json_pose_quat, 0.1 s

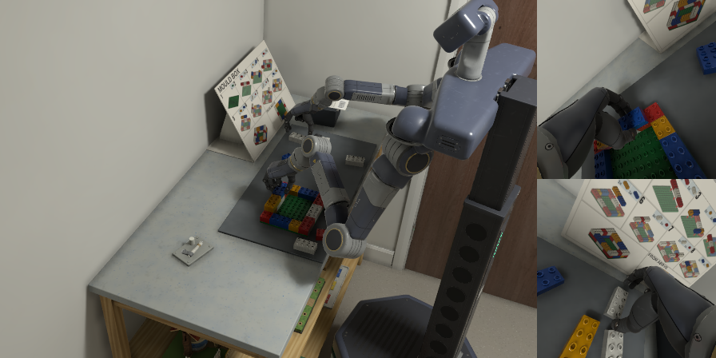R 617 -166 50, 0 0 -100, 100 9 0, 71, tips 15 4 124, 24 90 126, 7 89 125, -9 40 66, -21 39 59. L 483 165 57, 0 -1 -100, -98 -20 0, 26, tips 15 -26 124, 23 -66 125, 6 -66 125, -10 -43 56, -22 -42 50. Base. Camera -301 1440 1269, 43 -66 -62, -83 -56 3
{"right": {"position": [0.617, -0.166, 0.050], "rotation": [0.000, -0.673, -0.740, -0.002], "gripper": 0.071, "thumb": [0.015, 0.004, 0.124], "index": [0.024, 0.090, 0.126], "middle": [0.007, 0.089, 0.125], "ring": [-0.009, 0.040, 0.066], "little": [-0.021, 0.039, 0.059]}, "left": {"position": [0.483, 0.165, 0.057], "rotation": [0.004, 0.773, -0.634, 0.002], "gripper": 0.026, "thumb": [0.015, -0.026, 0.124], "index": [0.023, -0.066, 0.125], "middle": [0.006, -0.066, 0.125], "ring": [-0.010, -0.043, 0.056], "little": [-0.022, -0.042, 0.050]}, "base": [0.000, 0.000, 0.000]}

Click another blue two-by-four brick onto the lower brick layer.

{"right": {"middle": [0.007, 0.090, 0.125], "ring": [-0.009, 0.040, 0.065], "little": [-0.021, 0.039, 0.060]}, "left": {"position": [0.486, 0.166, 0.056], "gripper": 0.011, "thumb": [0.016, -0.054, 0.114], "index": [0.021, -0.050, 0.120], "middle": [0.005, -0.054, 0.120], "ring": [-0.010, -0.042, 0.056]}}
